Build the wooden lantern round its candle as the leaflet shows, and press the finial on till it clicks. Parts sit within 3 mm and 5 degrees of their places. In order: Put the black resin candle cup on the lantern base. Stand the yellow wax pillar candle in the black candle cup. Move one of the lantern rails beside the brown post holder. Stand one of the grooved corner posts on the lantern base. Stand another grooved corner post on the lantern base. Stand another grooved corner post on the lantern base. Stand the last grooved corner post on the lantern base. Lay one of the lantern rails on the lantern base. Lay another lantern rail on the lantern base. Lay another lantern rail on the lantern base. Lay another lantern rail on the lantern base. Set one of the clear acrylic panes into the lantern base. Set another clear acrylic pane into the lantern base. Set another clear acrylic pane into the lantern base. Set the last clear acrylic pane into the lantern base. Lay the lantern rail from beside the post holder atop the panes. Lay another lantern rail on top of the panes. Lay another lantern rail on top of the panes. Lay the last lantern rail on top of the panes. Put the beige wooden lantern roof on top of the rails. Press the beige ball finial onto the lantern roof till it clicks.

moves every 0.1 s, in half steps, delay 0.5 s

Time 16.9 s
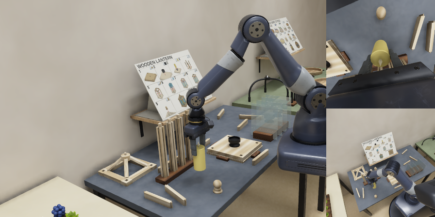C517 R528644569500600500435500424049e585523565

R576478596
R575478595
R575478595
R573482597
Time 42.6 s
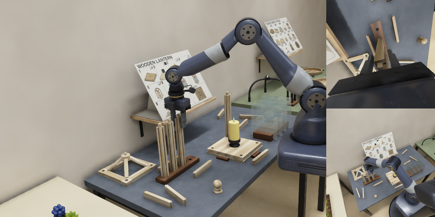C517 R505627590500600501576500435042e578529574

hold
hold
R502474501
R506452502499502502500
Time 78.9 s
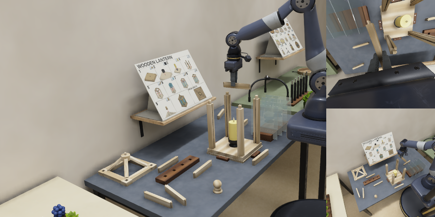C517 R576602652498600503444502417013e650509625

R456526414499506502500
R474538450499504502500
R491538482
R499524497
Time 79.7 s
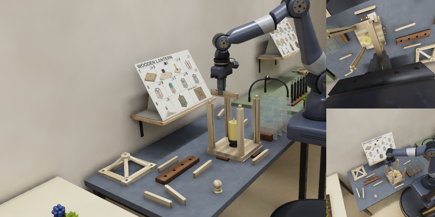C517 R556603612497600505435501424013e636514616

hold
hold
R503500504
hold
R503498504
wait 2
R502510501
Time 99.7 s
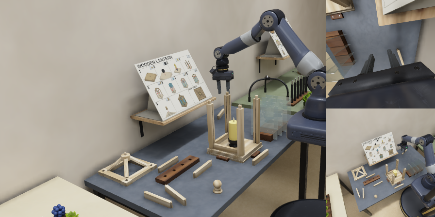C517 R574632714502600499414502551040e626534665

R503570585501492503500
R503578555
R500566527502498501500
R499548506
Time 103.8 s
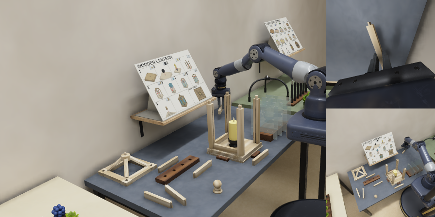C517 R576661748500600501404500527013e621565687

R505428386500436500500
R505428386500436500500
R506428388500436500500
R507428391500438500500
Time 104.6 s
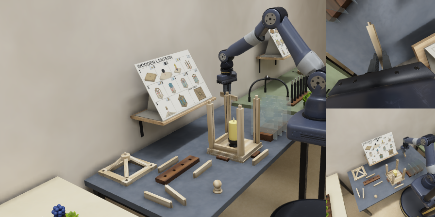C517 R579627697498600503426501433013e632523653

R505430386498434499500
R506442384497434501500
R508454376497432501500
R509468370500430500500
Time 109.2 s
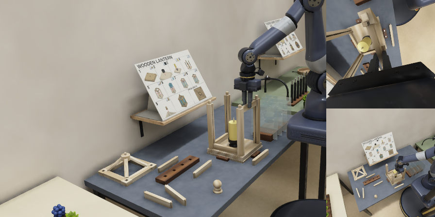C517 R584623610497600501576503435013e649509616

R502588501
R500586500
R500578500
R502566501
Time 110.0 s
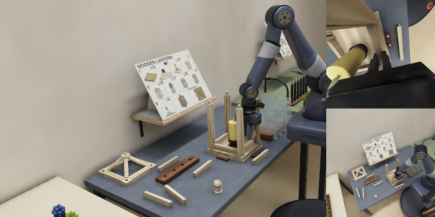C517 R584664609497600503576505435013e616525612

hold
R501504503502500501513
hold
hold
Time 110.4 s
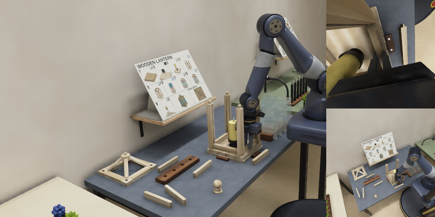C517 R584669609497600503576505436013e611530611

hold
hold
hold
R504478497500500500514
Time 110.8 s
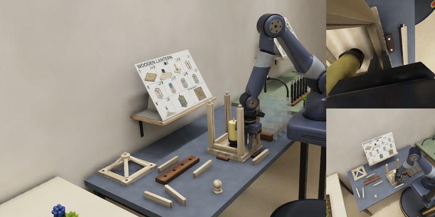C517 R584670610497600504576505436022e610531611

R508454493
R527434478
R543426464
R549426462
R543440466503502504500
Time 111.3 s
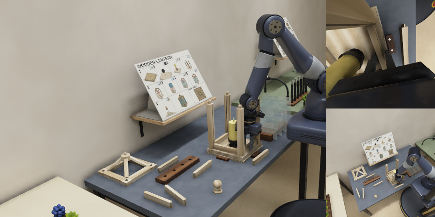C517 R584668609497600504576505435029e612530611

R531474457511504513500
R519510449518504518500
R512532450519504521500
R502554465519504521500
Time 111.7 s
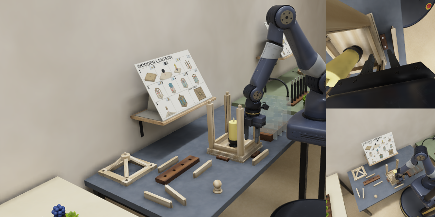C517 R590655604496600504576506436040e628518609

R494566481515504519500
R491556495
R493538505
R496516507
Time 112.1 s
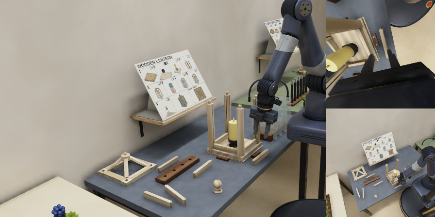C517 R596652594486598514573520435040e633518598

hold
hold
hold
hold
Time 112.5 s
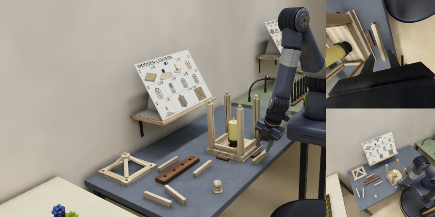C517 R594664590476594523569533436040e623527587

R495524506
R489548512
R488550514
R493538510
R497520505
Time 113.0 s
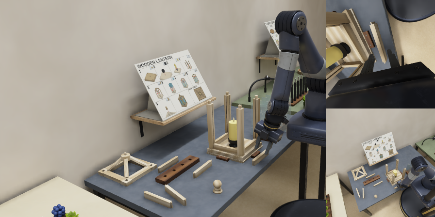C517 R594665591476594523569533436040e623528587

hold
hold
R502498501499498502460
hold
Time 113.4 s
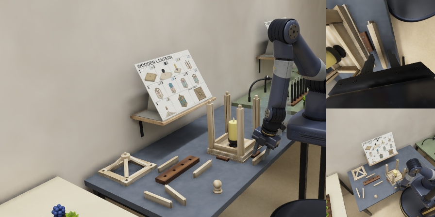C517 R592675593476594523569533436040e614536584

R501500503500500500500
R499500502
hold
hold
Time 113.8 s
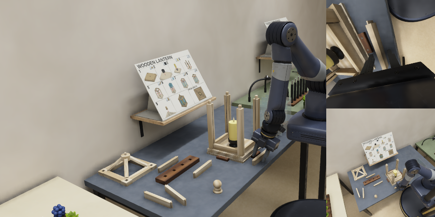C517 R591676593475594522569534436035e613537584

hold
hold
R507476495
R514448489
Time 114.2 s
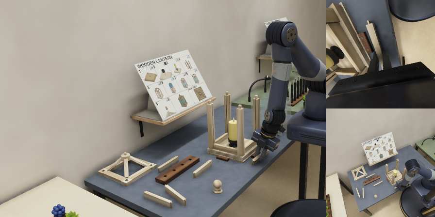C517 R591676593475594522569534436013e613537584

R517418489500496500500
R519392490499490497500
R520380497497478496500
R516378504495464493500
R515378510496454491500
R513380514496450491500
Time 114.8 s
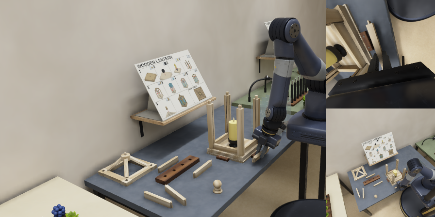C517 R593668591475594522570534437013e622528587

R513376514494448490500
R513372514495444488500
R503382529497440487500
R488398550498438486500
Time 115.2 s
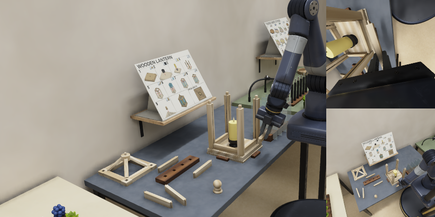C517 R597642591475596515582529451013e649510605

R474430577500436487500
R466456600502434488500
R463470616505434487500
R463474625507432486500
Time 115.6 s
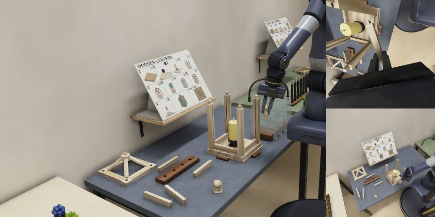C517 R600615594479598501597521488013e676506620

R467488620508436488500
R473510605507446490500
R483528572508462493500
R491538538506482497500
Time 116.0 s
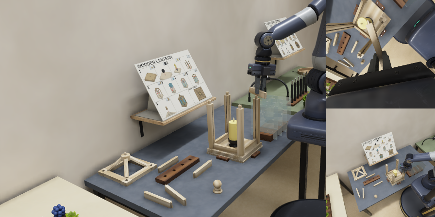C517 R595601611491599493593511536013e674506619

R497532514503494499500
R500516504
hold
hold
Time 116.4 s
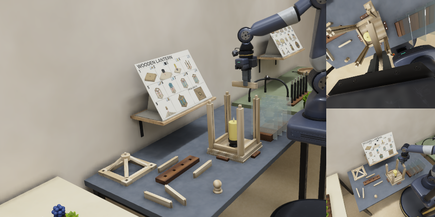C517 R588600634502600496569502573013e661507621

hold
hold
R502510501
R502520501
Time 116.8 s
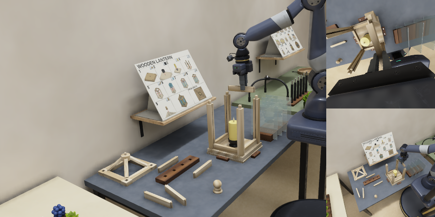C517 R587605637503600498565500576013e658507622

R502522501
R502520501
R502516501
R502512501
R499504502
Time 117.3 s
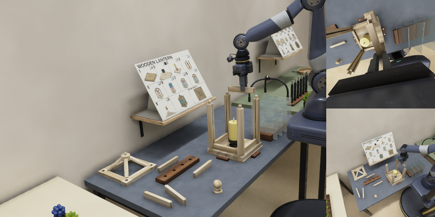C517 R587608637503600498565500576013e656508622

R498500504
R500504504
R501508503
R502508501
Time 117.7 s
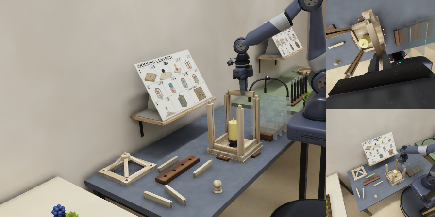C517 R587611637503600498565500576013e654508623

R503508499
R503506499
hold
hold
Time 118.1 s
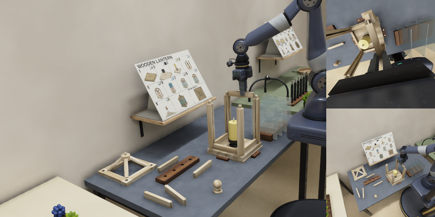C517 R587612638503600498565500576013e653508623

hold
R502520501501500503500
R502544501500500504500
R500566500499500506500
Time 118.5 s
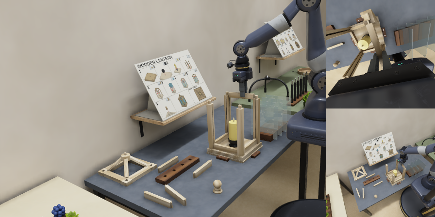C517 R587614638503600498565500576013e653508623

R500582500500500509500
R502590501500500509500
R502588501
R502588501
R502588501
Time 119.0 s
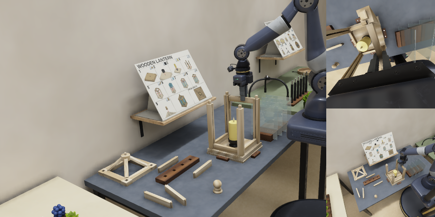C517 R587623637501600497565502576013e648510624

R500586500
R500584500
R503578499
R503566499
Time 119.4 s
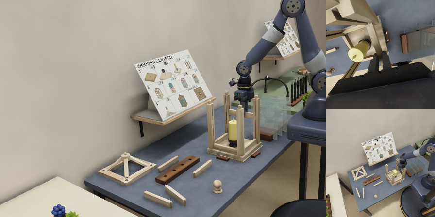C517 R587643637497600497564504576013e634515628

R502548501
R502530501
R502514501
hold
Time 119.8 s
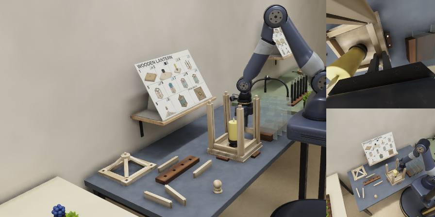C517 R586662637497600497564504576013e618525632

hold
R502502501500500500513
hold
hold
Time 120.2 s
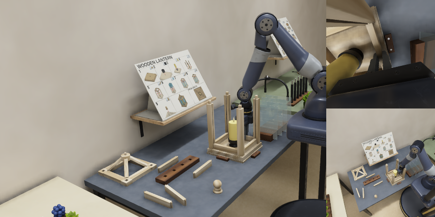C517 R586669637497600497564504576013e612530634

hold
hold
hold
R504474505
R511448510
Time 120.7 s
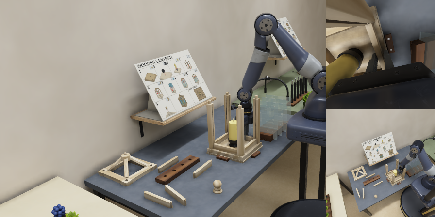C517 R586670637497600497564504576026e612531634

R529426531
R546414551500504500500
R545418548500514500500
R539430534500528500500
R529440517501548498500
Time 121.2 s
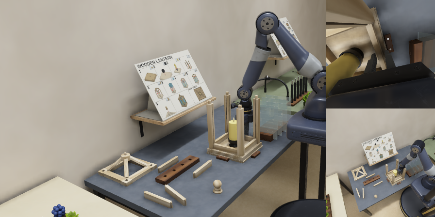C517 R588662639497600497564504577026e617527633

R520450506501566498500
R517460502501574498500
R521466504499576497500
R519470503499576497500
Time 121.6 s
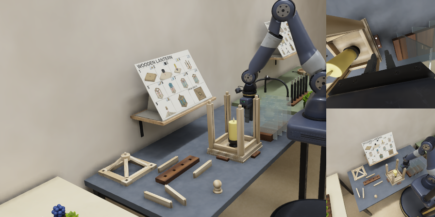C517 R596647648496600497572505569026e636515634

R516474499500576500500
R516478499500576500500
R517480502499576497500
R519480503499576497500
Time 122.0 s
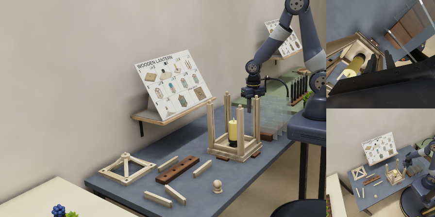C517 R601637649496600500598504522026e647510630

R521480504500576500500
R522480505498576499500
R521480504498576499500
R519478503498576499500
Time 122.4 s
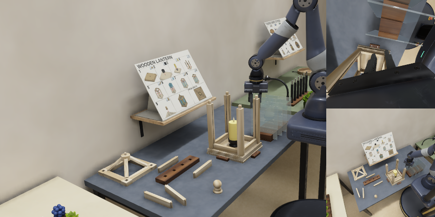C517 R604632649497600502593503464026e654508627

R521476504498576499500
R521476504500576500500
R520476501500576500500
R518476500498576499500
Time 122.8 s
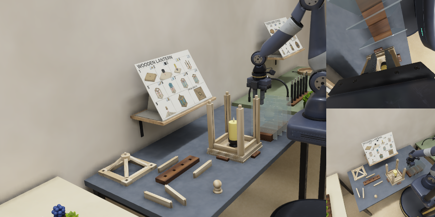C517 R609627650499600502552502415026e660507624

R519478503498576499500
R521482504497574501500
R520490501499568502500
R513510500500554500500
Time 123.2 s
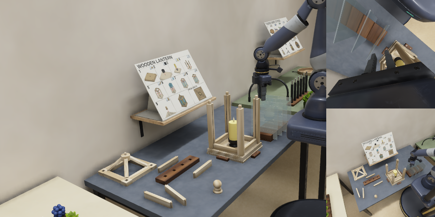C517 R613622650500600502496502400026e667506621

R506532501500538500500
R502544501500518500500
R502542501
R502526501
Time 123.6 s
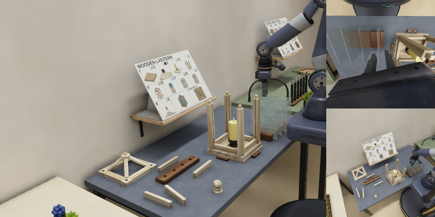C517 R617619650500600501445501416026e673506618

hold
hold
hold
hold
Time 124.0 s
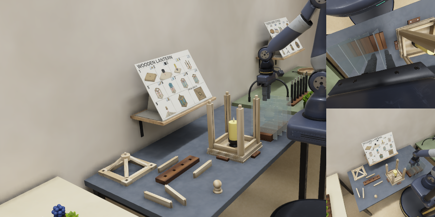C517 R618627650500600501435501424026e667506622

R501518507
R500540513
R500558509
R500564504
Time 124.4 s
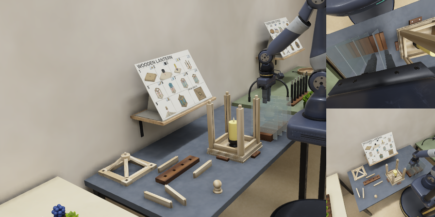C517 R618628650500600501435501424026e666506622

R502550501
R502532501
R500516500
hold
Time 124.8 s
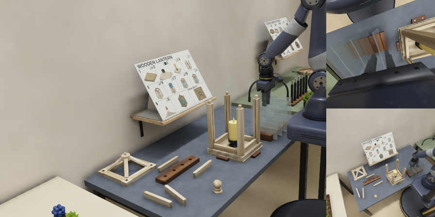C517 R618638652500600501435501424026e658508628

hold
hold
R502500501498500499474
hold
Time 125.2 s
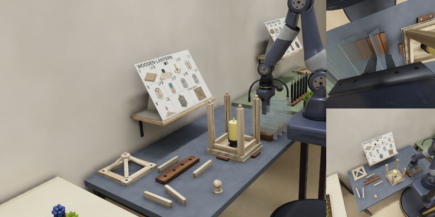C517 R618644652500600501435501424026e649510633

hold
hold
hold
hold
R504498502503500499500
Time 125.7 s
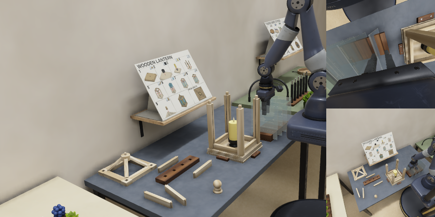C517 R618645652500600500436500424014e649510633

hold
hold
hold
R503476504
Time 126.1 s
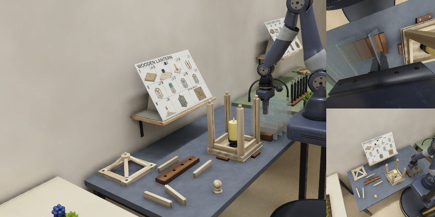C517 R617645652499600499435499424003e649510633

R503448504
R497424501
R488406496
R472390490
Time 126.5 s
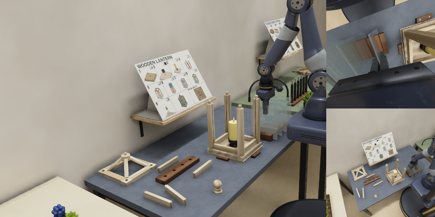C517 R617644652499600499435499424002e649510633

R459380483
R451376481
R448378480
R444378478
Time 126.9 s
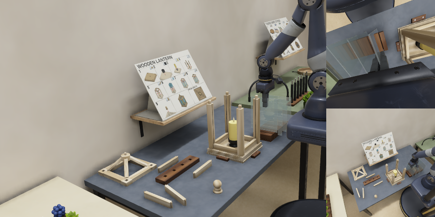C517 R616629652500600501435501424002e663507624

R444380478
R442382477
R440392476
R442424472
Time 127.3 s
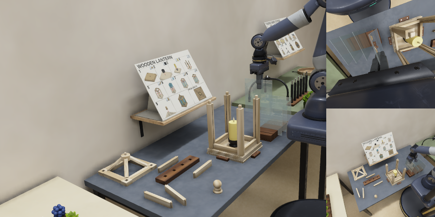C517 R605599647500600501435501424002e675506617

R448460473
R468498483
R488522494
R498520499
